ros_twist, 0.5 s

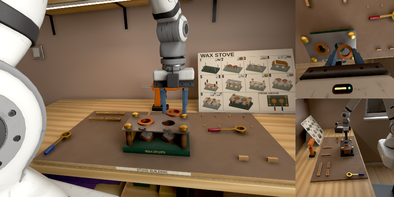R 481 -107 134, 0 -1 -100, 14 -99 1, 49. Base. Camera -13 -204 329, 90 33 -30, 32 -94 -6

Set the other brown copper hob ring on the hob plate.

twist: {linear: {x: -0.003, y: 0.027, z: -0.035}, angular: {x: 0.00, y: 0.00, z: 0.00}}
gripper: {position: 0.039}
cmd_vel: {linear: {x: 0.000, y: 0.000}, angular: {z: 0.000}}
